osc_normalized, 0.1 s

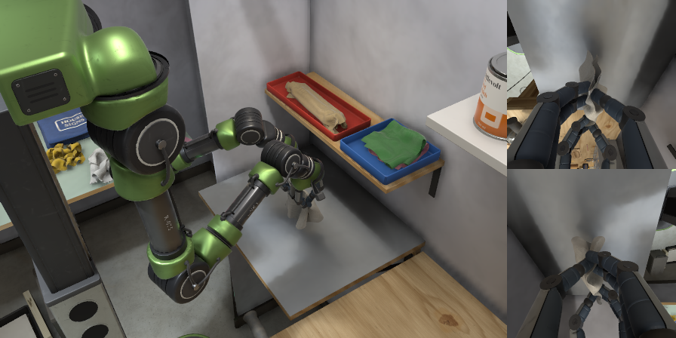R 502 -101 1076, 11 17 -98, -99 8 -10, 0, tips 0 -5 146, 12 0 146, -12 7 148. L 504 -21 1074, 10 -21 -97, 99 -3 11, 0, tips 0 6 145, 12 -8 146, -12 -10 146. Base. Camera -50 -884 1997, 35 68 -64, 86 -50 -7

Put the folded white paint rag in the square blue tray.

[0.000, -0.003, 0.005, 0.002, -0.005, -0.004, 1.00, 0.000, 0.000, 0.000, 0.000, 0.000, 0.000, 0.000, 0.000, 0.000, 0.000, 0.000, 0.000, 0.000, 0.000, 0.000, 1.00, 0.000, 0.000, 0.000, 0.000, 0.000, 0.000, 0.000, 0.000, 0.000, 0.000, 0.000, 0.000]
